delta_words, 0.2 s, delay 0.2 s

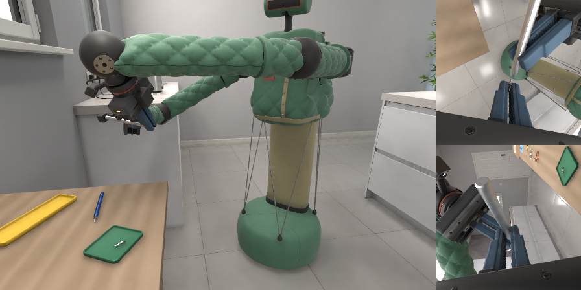R -224 153 662, 42 3 -91, -16 99 -4, 8. L -179 151 634, 22 82 53, 29 -58 76, 5. Camera 348, 0 31 95, 100 1 0

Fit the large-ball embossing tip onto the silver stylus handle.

R right 0 close 8 L left 2 down 1 away 2 close 5
